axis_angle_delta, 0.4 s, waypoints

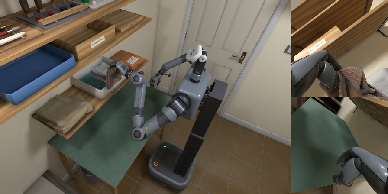R 458 -364 95, 1 -1 -100, 58 81 0, 36, tips 17 21 124, 26 73 125, 6 73 124, -15 73 121. L 573 167 608, 84 -11 -53, -53 6 -85, 5, tips 11 -26 123, 23 -46 124, 6 -50 126, -13 -48 122. Base. Camera -58 998 1365, 29 -64 -71, -88 -47 7

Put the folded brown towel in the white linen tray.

right position: 0.0 0.0 0.0; gripper: 3.6; thumb: 0.0 0.0 0.0; index: 0.0 0.0 0.0; middle: 0.0 0.1 0.1; ring: 0.0 0.0 0.0
left position: 0.4 1.1 0.3; rotation: -0.14 -0.58 0.80 1.2; gripper: 0.0; thumb: 1.0 -3.3 -1.3; index: -0.2 1.7 -0.9; middle: 0.0 1.1 -0.6; ring: 0.0 0.1 -0.1
